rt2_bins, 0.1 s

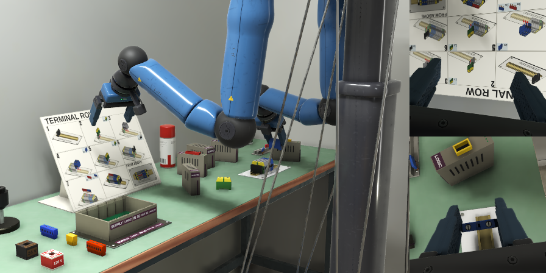R 358 -430 99, 3 -61 -79, -100 -4 -1, 46. L 532 216 248, 63 -23 -74, 34 94 0, 94. Base. Camera -564 1248 490, 59 -79 -20, -80 -60 0

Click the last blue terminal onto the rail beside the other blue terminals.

0 128 139 121 127 128 126 157 128 128 128 128 128 128 0 128 128 128
